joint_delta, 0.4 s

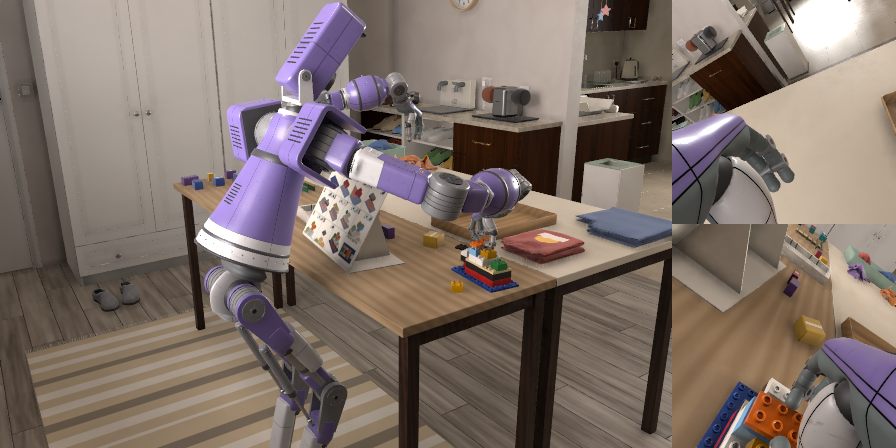R joints 78 57 -60 77 107 -73 -73, 505 -283 896, 0 0 -100, 14 99 0, 16, tips 17 25 107, 18 67 108, 6 45 65, -10 42 58. L joints 119 34 -82 57 61 -77 48, 702 289 1114, 0 0 -100, -91 -41 0, 43, tips 15 -17 124, 24 -75 125, 6 -75 125, -10 -40 66. Torso joints 453. Base. Camera -704 -1502 1498, 49 82 -30, 85 -52 -3

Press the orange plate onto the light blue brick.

R495495500491499501488485t500503498i501495498m500500500r500499501 L500500500500500500500501t500500500i500499500m500499500r500500500
